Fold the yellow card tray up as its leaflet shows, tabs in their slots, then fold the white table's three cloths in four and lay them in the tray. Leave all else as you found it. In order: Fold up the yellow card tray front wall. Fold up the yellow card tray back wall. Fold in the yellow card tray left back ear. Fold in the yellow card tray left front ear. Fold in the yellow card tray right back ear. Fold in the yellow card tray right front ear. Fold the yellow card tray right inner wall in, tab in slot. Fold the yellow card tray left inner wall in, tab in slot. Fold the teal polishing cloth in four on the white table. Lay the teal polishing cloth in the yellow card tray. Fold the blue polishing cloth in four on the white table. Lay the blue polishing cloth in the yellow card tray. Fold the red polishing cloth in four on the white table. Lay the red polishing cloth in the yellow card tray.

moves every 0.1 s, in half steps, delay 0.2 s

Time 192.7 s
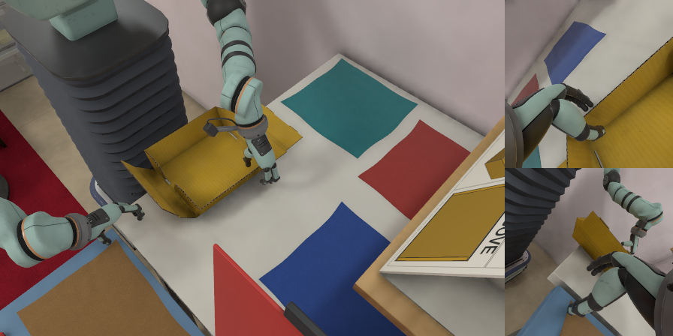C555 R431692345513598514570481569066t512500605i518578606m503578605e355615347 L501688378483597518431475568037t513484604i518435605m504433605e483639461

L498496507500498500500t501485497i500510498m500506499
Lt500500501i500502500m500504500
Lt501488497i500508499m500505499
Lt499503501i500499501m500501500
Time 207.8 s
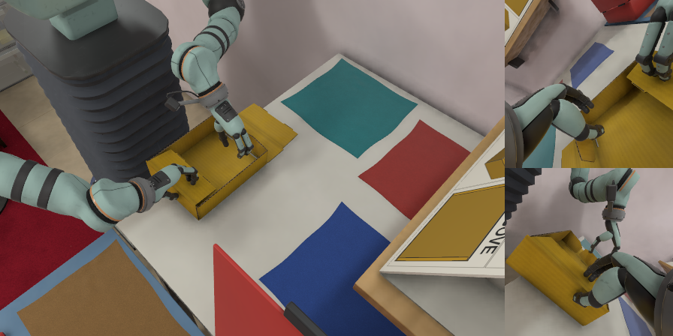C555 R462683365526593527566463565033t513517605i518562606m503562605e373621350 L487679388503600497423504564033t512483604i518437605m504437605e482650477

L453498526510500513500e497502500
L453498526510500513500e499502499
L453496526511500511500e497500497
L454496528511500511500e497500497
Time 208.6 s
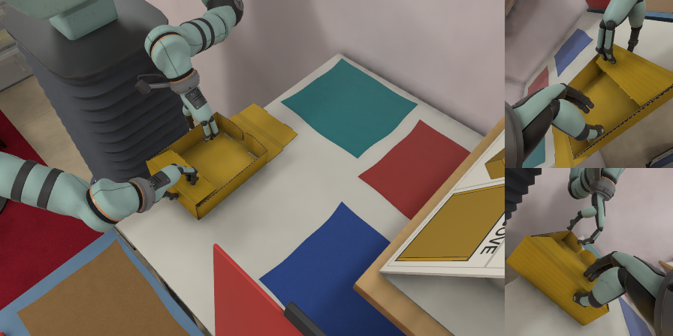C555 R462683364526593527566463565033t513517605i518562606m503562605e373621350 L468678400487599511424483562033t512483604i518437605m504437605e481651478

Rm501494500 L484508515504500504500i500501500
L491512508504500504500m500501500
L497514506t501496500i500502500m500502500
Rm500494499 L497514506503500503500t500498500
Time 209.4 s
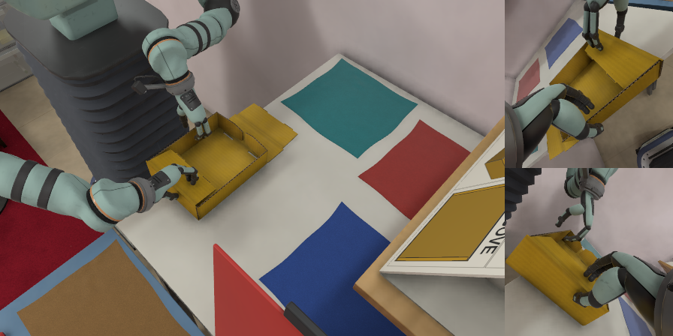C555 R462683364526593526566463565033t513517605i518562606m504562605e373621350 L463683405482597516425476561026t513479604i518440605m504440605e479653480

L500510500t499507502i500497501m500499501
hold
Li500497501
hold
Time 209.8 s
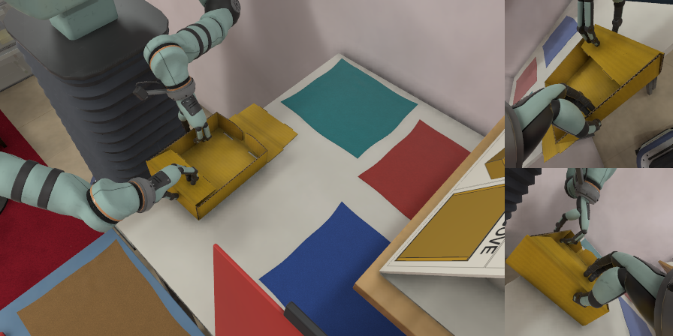C555 R462683364526593526566463565033t513517605i518562606m504562605e373621350 L463687405482597516425476561019t513475603i518444605m504442605e479653481

Lt500498500i500503500m500502500
Rm500494500 Lt501495499i500503499
Lt502484496i500510497m500505498
Lt500498500i500502500m500501500
Lt501491498i500506499m500503499
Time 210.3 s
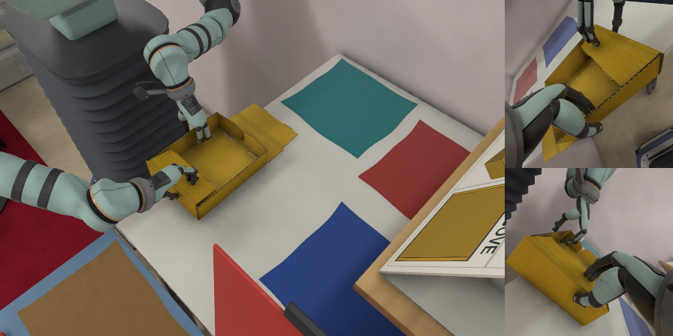C555 R462683364526593526566463565033t513517605i518562606m504562605e373621350 L463687405482597516425476561022t513478604i518444605m504443605e479654481

Lt499505502i500497501m500500501
Lt499501502i500502501m500503501
Lt499501502m500503501
Lt500497500i500503500m500505500
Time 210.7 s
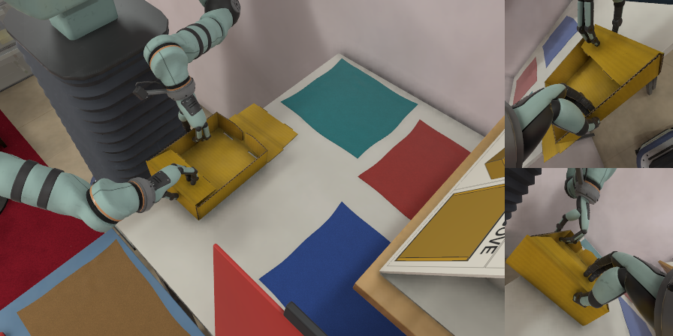C555 R462683364526593526566463565033t513517605i518562606m503562605e373621350 L463687405482597516425476561009t514469603i518449604m504446604e479654481

Lt500495500i500505500m500505500
Rm500493500 Lt500495500i500505500m500505500
Lt500496500i500505500m500505500
Lt500495500i500506500m500505500
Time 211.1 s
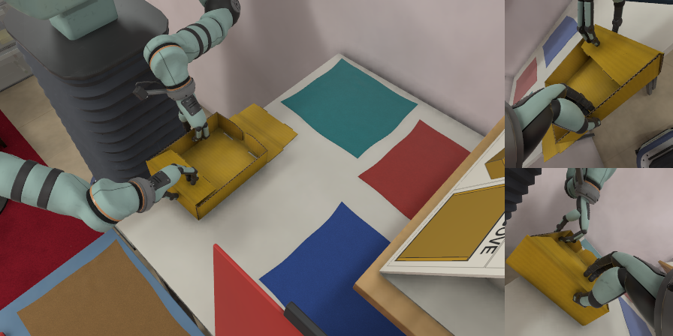C555 R462683364526593526566463565033t513517605i518562606m503562605e373621350 L463687405482597516425476561006t513470604i518451605m504450605e479654481

L500498503t501488496i499508497m500504498
Lt503474487i499517491m500508495
Rm501494499 Lt506464475i498525483m501513491
hold
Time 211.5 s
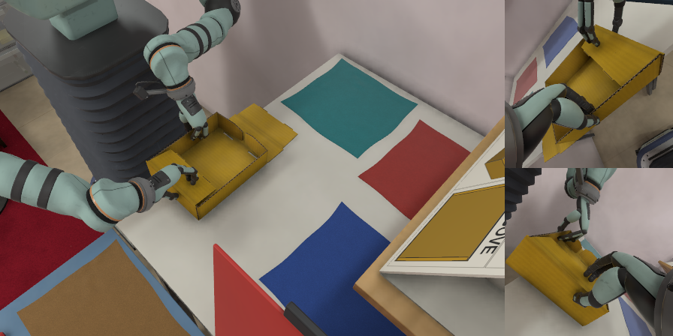C555 R462683364526593527566463565032t513517605i518562606m503562606e373621350 L463687405482597516425476561000t513466605i518455606m504453606e479653481

Lt506464476i499526484m501515492
Li498525485
hold
Rm500494499 L499496501
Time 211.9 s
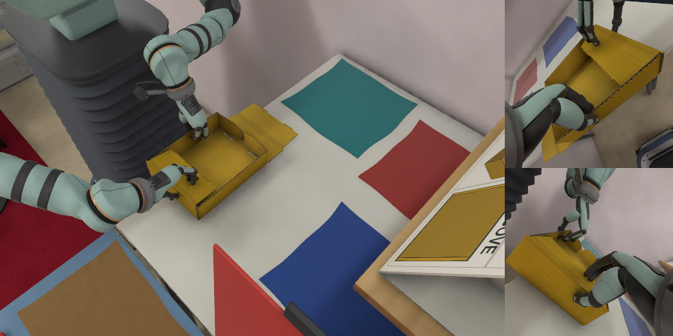C555 R462683364526593527566463565033t513517605i518562606m504562605e373621350 L463687405482597516425476562000t513465604i518456605m504454605e479654481

hold
R496506501500500500500
R496504499t500499500
R496500499501500501500m500495500
R497496500501500501500
R499494501500500500500m499495499
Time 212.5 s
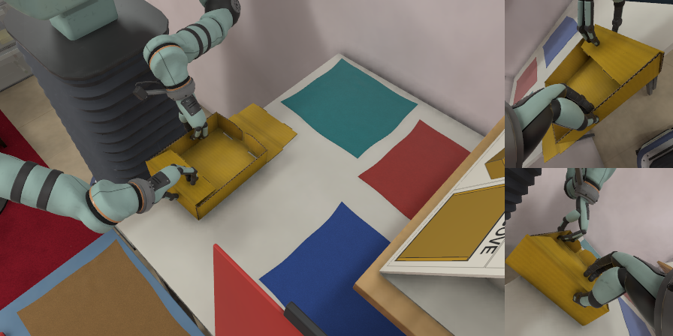C555 R462683364527592527565462565033t513517605i518562606m504562605e373621350 L463687405482597516425476562000t513465604i518456605m505454605e479654481

R499494501501500499500
hold
R499498501m500498499
Rm500499500
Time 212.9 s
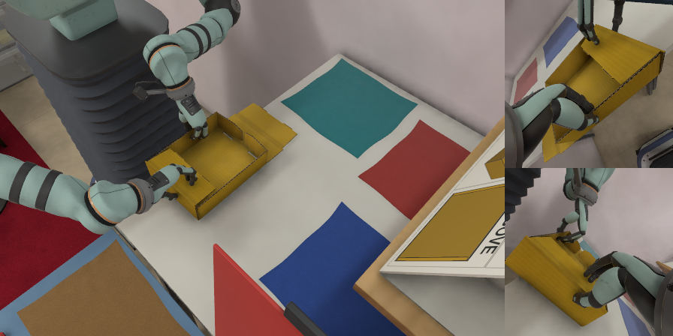C555 R462682364528592529565460565032t513516605i518562606m503560605e372621350 L463687405482597516425476562000t513465604i518456605m505454605e479654481

Rm501500500
hold
R500502503499500501500m500501500
R499506504497500503500t500501500m500501500
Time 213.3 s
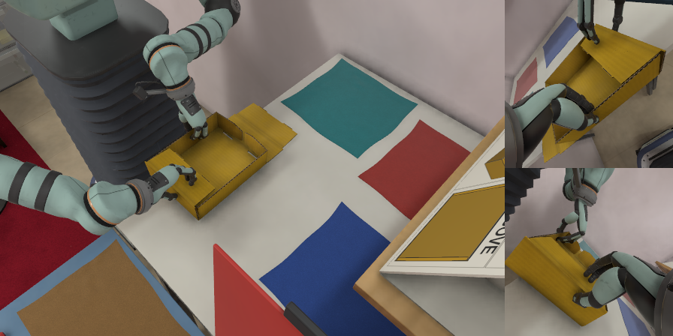C555 R462682364528592529565460565032t513516605i518562606m503560605e372621350 L463687405482597516425476562000t513465604i518456605m505454605e479654481

R499508504497500503500
R501508504497500503500
R501508504496500504500
R500508503494500506500t500502500i500498500
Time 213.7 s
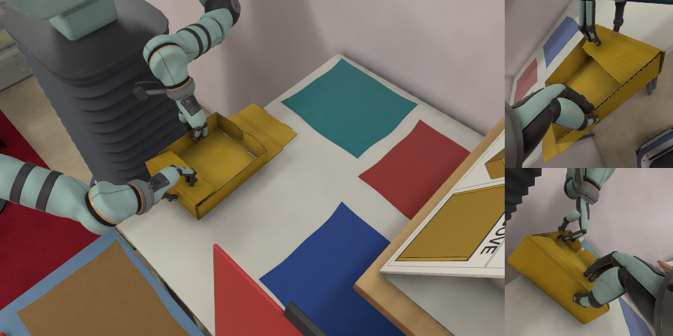C555 R461684364526592527566462565032t513516605i518562606m503561605e373621350 L463687405482597516425476562000t513465604i518456605m505454605e479654481

R500508503493500507500i500499500
R500506503493500507500t500501500m500499501
R500504503i500499500
R499504501m500498501
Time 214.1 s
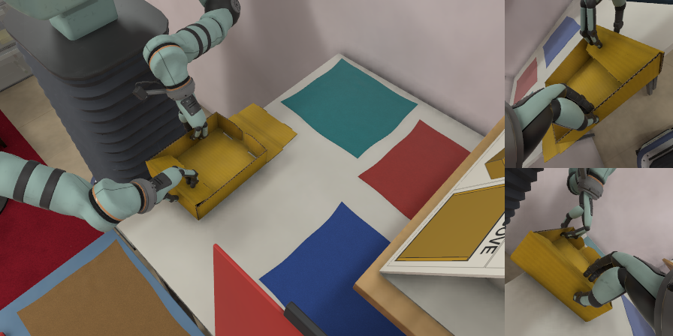C555 R462685364523594524567467566031t513518605i518561606m503562605e374620350 L463687405482597516425476562000t513465604i518456605m505454605e479654481

hold
hold
Ri500499499m500497500
R500504503497500503500
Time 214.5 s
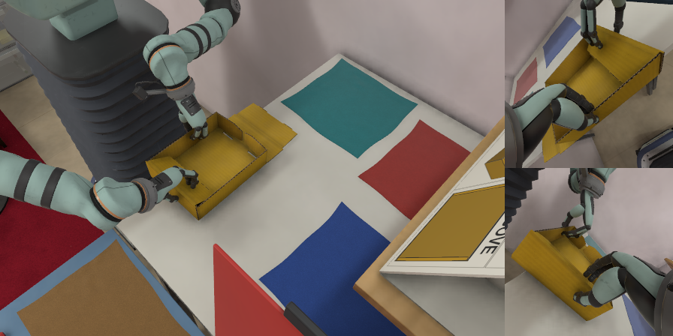C555 R462686364522595523567468567031t513518605i518561606m503562606e374620350 L463687405482597516425476562000t513465604i518456605m505454605e479654481

R500508503493500507500
R500510503490500510500t500504499i500498500
R501512504490500513500t500508498i500496500m500497499
R500512503490500513500
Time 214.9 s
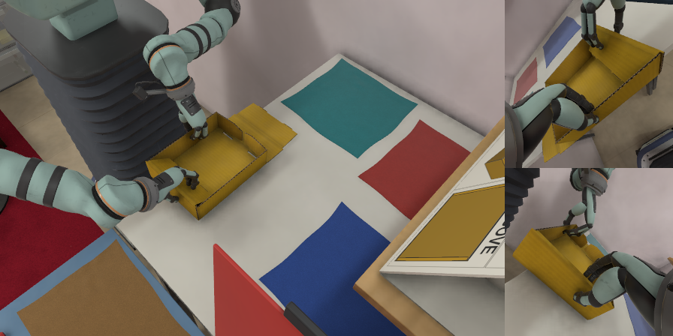C555 R462687364520596520568472568030t513518605i518560605m503561606e375619349 L463687405482597516425476562000t513465604i518456605m505454605e479654481

R499512501489500511500
R499510501489500511500
R499508501490500510500i500496500
R497506500490500510500t501505500i500495499m500497500
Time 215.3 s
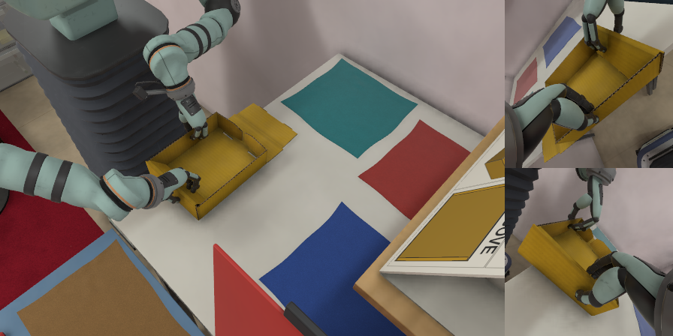C555 R462689364512599512570483569024t513523603i518559605m503560605e378616349 L463687405482597516425476562000t513465604i518456605m505454605e479654481

R496504499491500508500t501506500i500494499
R496502499493500507500t501507499i500493498m500496499
R496500499493500507500t500508498i500492498m500496499
R496498499493500507500t500508498i499491498m500495499
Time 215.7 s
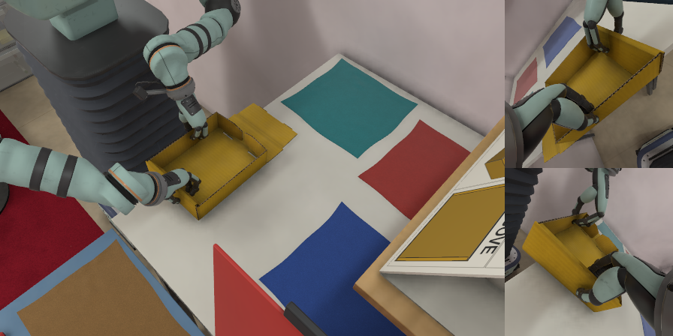C555 R461690363505600506571492570019t513526604i518557605m503558605e381613348 L463687405482597516425476562000t513465604i518456605m505454605e479654481

R494498497493500507500t500509497i499491498m500495499
R497500497494500506500t501510497i499490498m500495499
R497500497t501511496i500489497
Rt500512496m500494499
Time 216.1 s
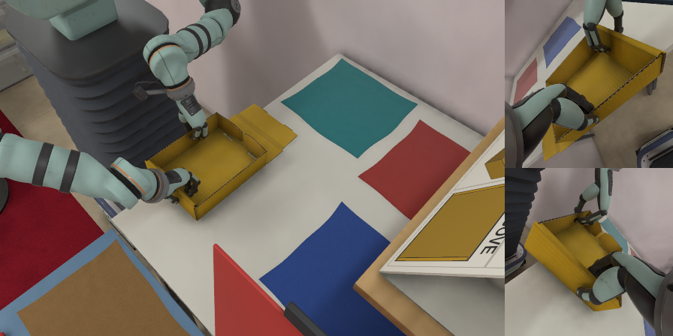C555 R460690363501600502571498571018t513527604i517557605m503557605e382611348 L463687405482597516425476562000t513465604i518456605m505454605e479654481

Ri500488496m500494498
Rt500514495i499487496
R497500497501502499500t501515495m500493498
R499498499506504494500
R497498497509504489500t501517494i500486496
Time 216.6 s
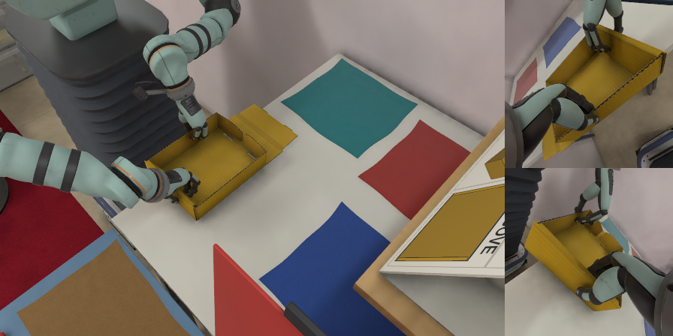C555 R460690363500600502571499571017t514527604i518556605m503557605e383610348 L463687405482597516425476562000t513465604i518456605m505454605e479654481

R497496497512502486500t501518493i500486495
R496496499512502486500t501520492i499484494m501492497
R494496497511502489500
R494496497511500489500t502521492i499482494m500490497
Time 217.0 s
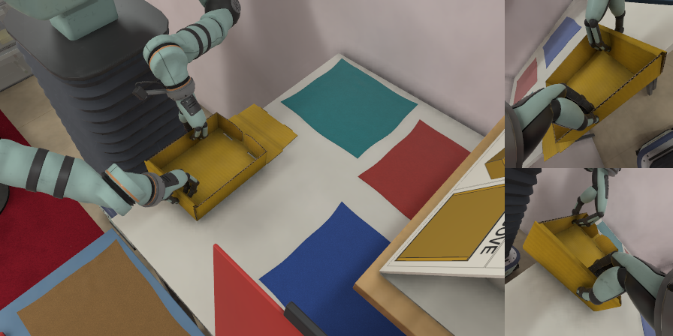C555 R460690363508599509571489569016t513527603i518555605m503556605e379614348 L463687405482597516425476562000t513465604i518456605m505454605e479654481

R496496496510500487500
R496496496507500490500t502522491i500480493m500489496
Rt502522490i500479491m501488495
R499496499501502499500
